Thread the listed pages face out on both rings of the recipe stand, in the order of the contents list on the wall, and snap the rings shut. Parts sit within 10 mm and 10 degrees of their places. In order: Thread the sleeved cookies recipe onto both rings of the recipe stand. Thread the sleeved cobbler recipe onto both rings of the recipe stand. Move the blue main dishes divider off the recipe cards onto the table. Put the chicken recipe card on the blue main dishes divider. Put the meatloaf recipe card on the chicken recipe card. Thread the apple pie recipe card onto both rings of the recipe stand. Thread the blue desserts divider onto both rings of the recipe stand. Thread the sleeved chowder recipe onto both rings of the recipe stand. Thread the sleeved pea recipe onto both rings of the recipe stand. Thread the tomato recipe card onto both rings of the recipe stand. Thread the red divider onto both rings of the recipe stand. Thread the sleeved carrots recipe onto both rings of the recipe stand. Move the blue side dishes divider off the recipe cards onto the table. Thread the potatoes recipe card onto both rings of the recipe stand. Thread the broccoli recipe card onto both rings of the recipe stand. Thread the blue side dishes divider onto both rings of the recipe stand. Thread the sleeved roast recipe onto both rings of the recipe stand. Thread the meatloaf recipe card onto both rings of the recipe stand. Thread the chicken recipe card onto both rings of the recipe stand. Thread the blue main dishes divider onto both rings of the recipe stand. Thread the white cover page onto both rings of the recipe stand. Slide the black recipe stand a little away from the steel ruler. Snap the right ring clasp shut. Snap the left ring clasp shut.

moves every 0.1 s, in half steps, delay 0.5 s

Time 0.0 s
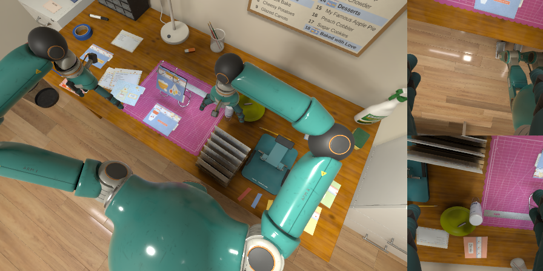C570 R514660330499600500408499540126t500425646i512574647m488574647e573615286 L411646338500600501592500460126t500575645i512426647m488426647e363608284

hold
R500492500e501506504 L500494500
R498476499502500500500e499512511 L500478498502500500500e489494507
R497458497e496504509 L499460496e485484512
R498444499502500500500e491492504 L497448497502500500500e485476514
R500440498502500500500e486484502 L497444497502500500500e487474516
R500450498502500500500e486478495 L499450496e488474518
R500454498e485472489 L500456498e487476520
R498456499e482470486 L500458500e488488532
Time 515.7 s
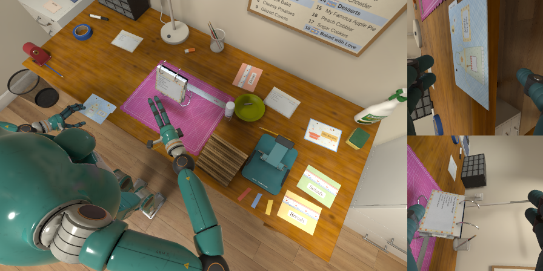C570 R456668334456515588502402518120t500431645i512568646m488568647e501646211 L339731365561551561466586463095t500558646i512445647m488445647e247652319

L497510497518504483500t500497500i500504500m500504500
L500516498518502483500t500496500i500504500m500504500
L502522501518502483500t500496500i500505500m500504500
L505524505516502483500t500496500i500505500m500504500
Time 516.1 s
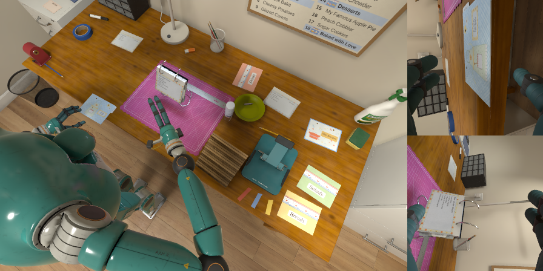C570 R456668334456515588502402518120t500431645i512568646m488568647e501646211 L337731363567534566476594475087t500554646i512450647m488450647e247657310

L511522510513502486500t500497500i500505500m500505500
L516518514510502489500t500497500i500505500m500505500
L517510516507502494500t500497500i500505500m500505500
L519504516t500496500i500505500m500505500
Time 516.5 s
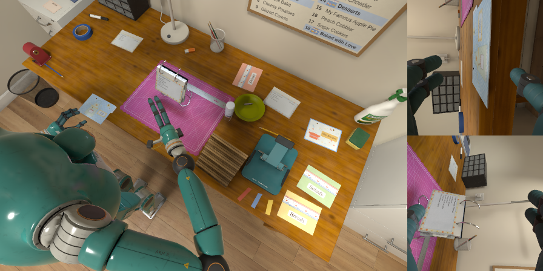C570 R456668334456515588503402518120t500431645i512568646m488568647e501645211 L336732362572516567488599489078t500550646i512454647m488454647e250663311

L519502518t500495500i500505500m500505500
L519500518t500495500i500505500m500505500
L517500516t500495500i500505500m500505500
L514500513t500495500i500505500m500505500
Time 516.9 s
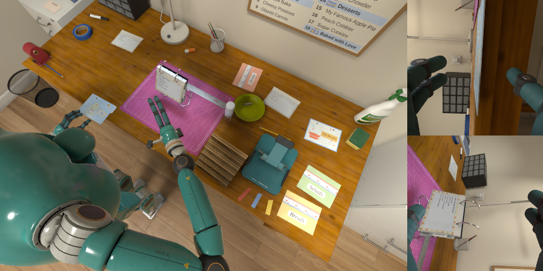C570 R456668334456515588502402518120t500431645i512568646m488568647e501645211 L338737364574501567499600499069t500546646i512460647m488459647e255673313

L511500510t500495500i500505500m500506500
L508500506t500495500i500506500m500506500
Lt500495500i500506500m500506500
L500500502t500495500i500506500m500506500
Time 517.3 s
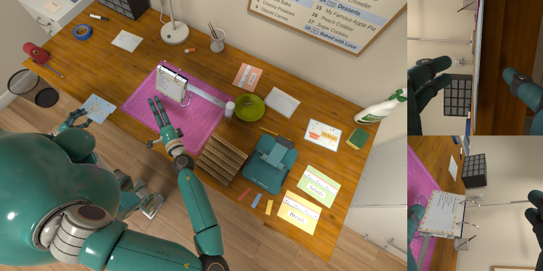C570 R456668334456515588502402518120t500431645i512568646m488568647e501645211 L342737367575500566500600500058t500541646i512466647m488465647e258676315

Lt500495500i500506500m500506500
Lt500495500i500506500m500506500
Lt500494500i500506500m500506500
Lt500494500i500506500m500506500
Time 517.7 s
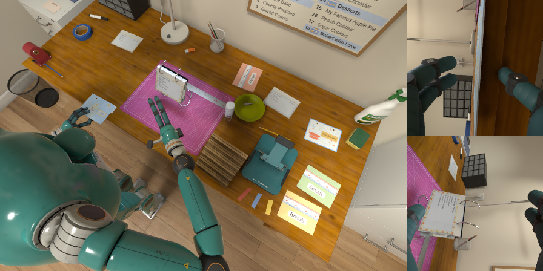C570 R456668334456515588502402518120t500431645i512568646m488568647e501645211 L345737370575500566500600500046t500535646i512472647m488471647e259677316

Lt500494500i500506500m500506500
Lt500494500i500506500m500506500
Lt500494500i500506500m500506500
Lt500494500i500506500m500506500
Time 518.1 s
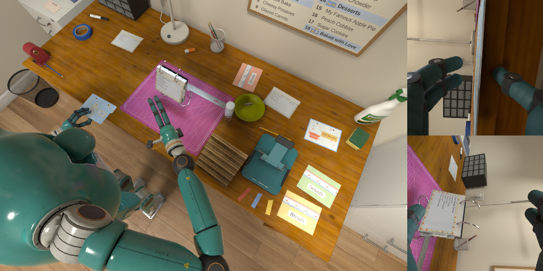C570 R456668334456515588502402518120t500431645i512568646m488568647e501645211 L345737370575500566500600500033t500529646i512479647m488478647e259677316

Lt500494500i500506500m500506500
Lt500494500i500506500m500506500
Lt500494500i500505500m500506500
Lt500494499i500504499m500504499
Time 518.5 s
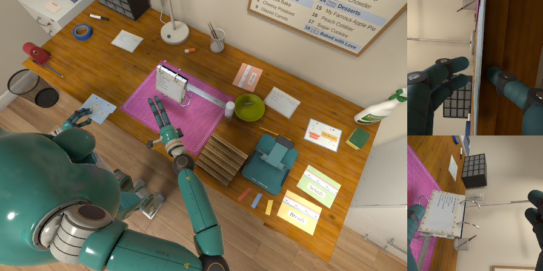C570 R456668334456515588502402518120t500431645i512568646m488568647e501645211 L345737370575500566500600500019t500522646i512486647m488485647e259677316

Lt500494499
Lt500497498i500504498m500504498
Lt500492496i500508496m500508496
Lt500486493i500512494m500513494
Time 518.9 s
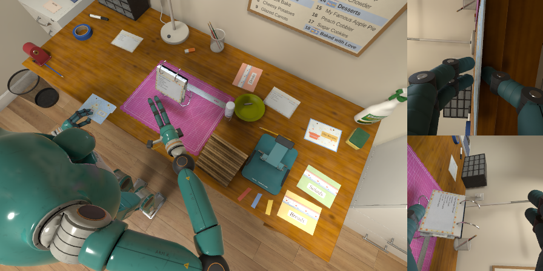C570 R456668334456515588502402518120t500431645i512568646m488568647e501645211 L345737370575500566500600500005t500514646i512492647m488492647e259677316

L500498500t500485492i500512494m500513494
L499484496t500485493
L496466491
L499442488498500500500m500511495e470458487
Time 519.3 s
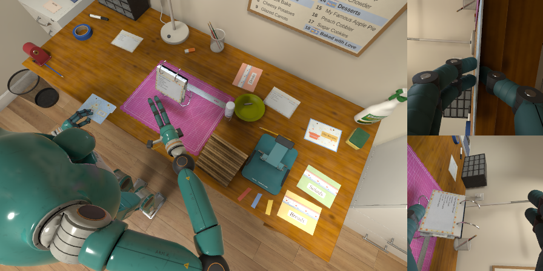C570 R456668334456515588502402518120t500431645i512568646m488568647e501645211 L345737370575500566500600500000t500511645i512495647m488495647e259677316

L509422494497500503500e465450484
L540412512490498502500e476464486
L571414533486494502500e496496491
Re498498499 L579418542487492497500e512526482
L569438536488492495500e527552468
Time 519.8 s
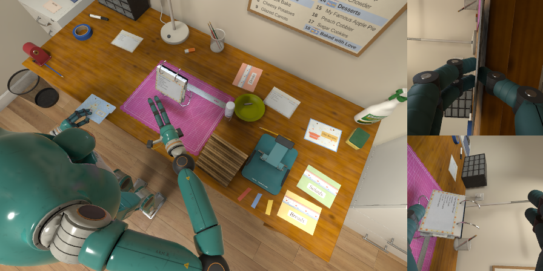C570 R456668334456515588502402518120t500431645i512568646m488568647e501645211 L344734369575500566500600500000t500510645i512496646m488496646e257675316

L568438538490492492500e536558489
L576428548493492489500e542554535
L582430555493490489500e554548581
L588434562495490489500e565542607
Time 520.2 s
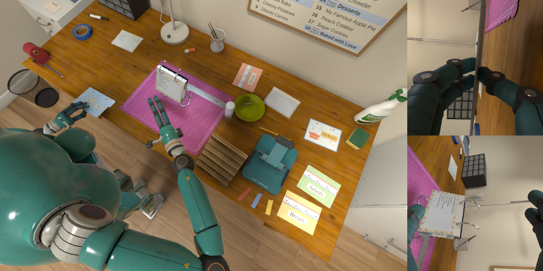C570 R456667334456515588502402518120t500431645i512568646m488568647e501645211 L352716372573506568498600494000t500509645i512496646m488496646e253668313

L593436563496494491500
L593436565496496493500
L595438564495498495500
L599438563494500500500e596494616
